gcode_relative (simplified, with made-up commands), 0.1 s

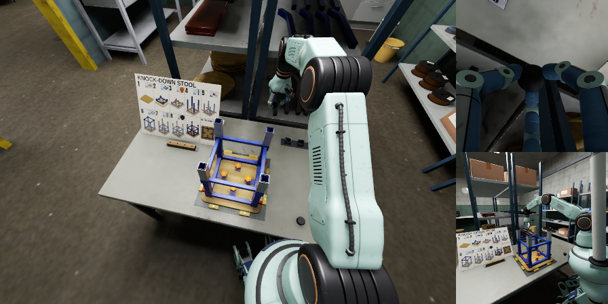R 621 -160 227, 0 1 -100, 42 91 1, 26, tips 0 -21 145, 18 11 145, -18 10 145. Base. Camera 43 194 783, 54 -12 -84, -21 -98 0

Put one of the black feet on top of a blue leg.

G91 G1 X0.0 Y0.0 Z0.0 A0.0 B0.0 C0.0 S10.7
M100 (base) -5.7 11.1 0.0
